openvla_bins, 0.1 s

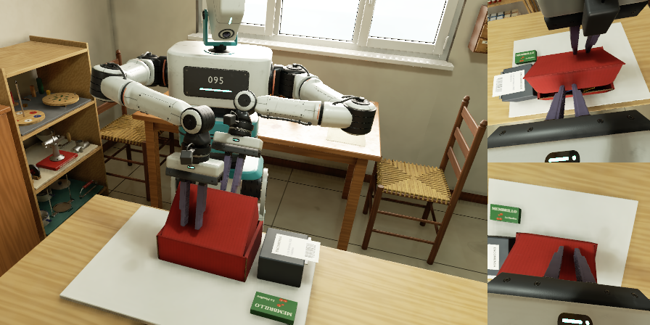R -129 147 949, -10 94 32, -96 -18 23, 27. L -45 91 1034, -19 98 -4, -96 -18 23, 18. Base. Camera 733, 5 -87 -49

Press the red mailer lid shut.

128 129 130 128 128 128 54 128 133 133 123 126 128 36 128 128 128
